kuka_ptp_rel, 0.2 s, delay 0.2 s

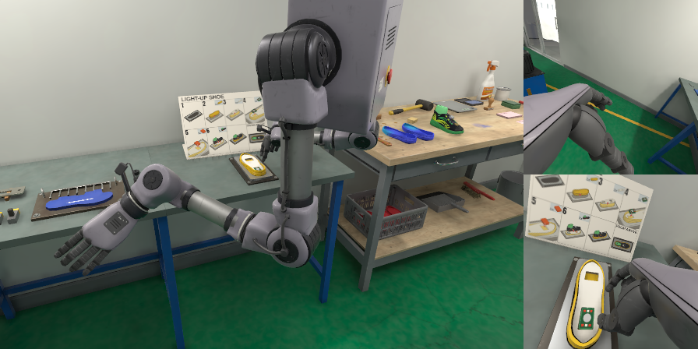R joints -15 22 100 -10 -59 84, 401 -458 930, 24 15 -96, 44 -90 -3, 25, tips 15 19 124, 23 74 125, 5 44 74, -11 40 66, -27 38 59. L joints -10 4 112 -39 -67 118, 453 395 1065, 72 2 -69, 7 -100 4, 96, tips 15 12 123, 26 -105 124, 5 -106 125, -16 -106 122, -40 -102 103. Torso joints 639. Base. Camera -172 797 1571, 37 -80 -47, -90 -43 1

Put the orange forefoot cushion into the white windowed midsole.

R: PTP_REL {A1 2.80, A2 -1.31, A3 -3.07, A4 -4.11, A5 -6.65, A6 9.09}
